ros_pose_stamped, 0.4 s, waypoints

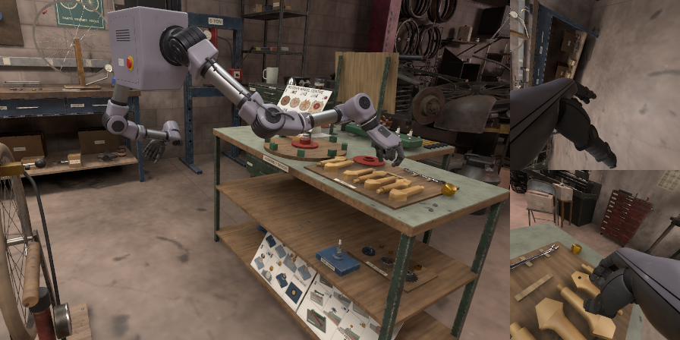R 547 -695 908, 31 3 -95, 10 -100 0, 34, tips 15 23 125, 23 71 126, 5 71 125, -11 40 66, -27 38 60. L 188 445 667, -52 1 -85, -22 -97 12, 96, tips 15 12 123, 26 -105 124, 5 -106 125, -16 -106 122, -40 -102 103. Base. Camera -527 -1186 1232, 63 70 -33, 75 -66 4
right_pose: {position: {x: 0.5471, y: -0.6949, z: 0.9084}, orientation: {x: -0.986, y: -0.048, z: -0.158, w: 0.009}}
right_gripper: {position: 0.0336}
right_thumb: {thumb_x: 0.0145, thumb_y: 0.0227, thumb_z: 0.1246}
right_index: {index_x: 0.0227, index_y: 0.0714, index_z: 0.1255}
right_middle: {middle_x: 0.0050, middle_y: 0.0712, middle_z: 0.1251}
right_ring: {ring_x: -0.0113, ring_y: 0.0403, ring_z: 0.0661}
right_little: {little_x: -0.0271, little_y: 0.0377, little_z: 0.0599}
left_pose: {position: {x: 0.1882, y: 0.4454, z: 0.6674}, orientation: {x: 0.954, y: -0.124, z: -0.271, w: 0.030}}
left_gripper: {position: 0.0960}
left_thumb: {thumb_x: 0.0150, thumb_y: 0.0120, thumb_z: 0.1231}
left_index: {index_x: 0.0259, index_y: -0.1054, index_z: 0.1244}
left_middle: {middle_x: 0.0050, middle_y: -0.1062, middle_z: 0.1253}
left_ring: {ring_x: -0.0161, ring_y: -0.1064, ring_z: 0.1217}
left_little: {little_x: -0.0397, little_y: -0.1020, little_z: 0.1032}
base: {forward: 0.0000, left: 0.0000, turn_left: 0.000}

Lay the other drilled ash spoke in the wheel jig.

right_pose: {position: {x: 0.5406, y: -0.7370, z: 0.8720}, orientation: {x: -0.964, y: 0.057, z: -0.259, w: -0.016}}
right_gripper: {position: 0.0338}
right_thumb: {thumb_x: 0.0146, thumb_y: 0.0225, thumb_z: 0.1246}
right_index: {index_x: 0.0226, index_y: 0.0710, index_z: 0.1259}
right_middle: {middle_x: 0.0050, middle_y: 0.0715, middle_z: 0.1256}
right_ring: {ring_x: -0.0113, ring_y: 0.0402, ring_z: 0.0669}
right_little: {little_x: -0.0270, little_y: 0.0382, little_z: 0.0595}
left_pose: {position: {x: 0.1884, y: 0.4455, z: 0.6675}, orientation: {x: 0.954, y: -0.124, z: -0.271, w: 0.030}}
